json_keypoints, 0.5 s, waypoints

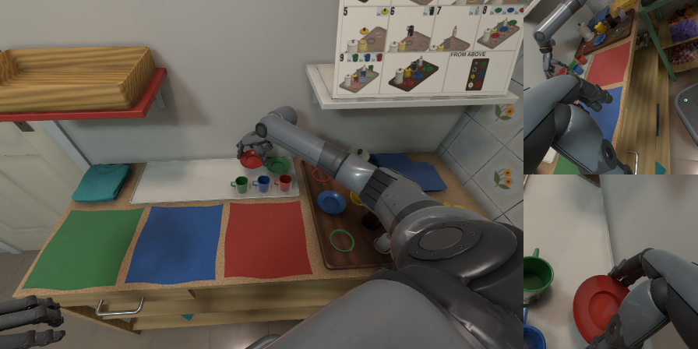R 670 -293 73, 0 -3 -100, 83 56 -2, 89, tips 17 -5 124, 29 101 125, 6 99 125, -14 42 56. L 312 280 238, 0 0 -100, -17 99 0, 96, tips 17 13 122, 29 -106 123, 6 -107 125, -18 -107 121. Base. Head -28 48. Camera 119 -37 659, 59 -31 -74, -47 -88 0
{"right": {"points": [670.3, -289.2, 193.1, 625.2, -323.6, 74.2, 714.9, -262.3, 72.1], "thumb": [16.7, -5.2, 123.8], "index": [28.6, 101.3, 124.9], "middle": [5.6, 98.7, 124.8], "ring": [-13.5, 42.3, 56.3]}, "left": {"points": [311.6, 280.1, 357.8, 302.3, 337.3, 237.8, 321.7, 223.0, 237.8], "thumb": [16.9, 12.6, 122.0], "index": [29.1, -106.0, 123.5], "middle": [5.6, -106.9, 124.6], "ring": [-18.0, -107.0, 121.0]}, "base": [0.0, 0.0, 0.000], "head": [-0.490, 0.839]}

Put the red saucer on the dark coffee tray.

{"right": {"points": [628.5, -368.6, 200.4, 575.7, -371.9, 82.9, 669.7, -368.8, 78.3], "thumb": [17.1, 5.9, 125.7], "index": [28.5, 95.1, 126.5], "middle": [5.6, 94.9, 125.1], "ring": [-13.4, 42.3, 56.2]}, "left": {"points": [311.7, 279.8, 357.8, 302.4, 337.1, 237.8, 321.9, 222.7, 237.8], "thumb": [16.8, 12.6, 122.0]}, "head": [-0.488, 0.838]}
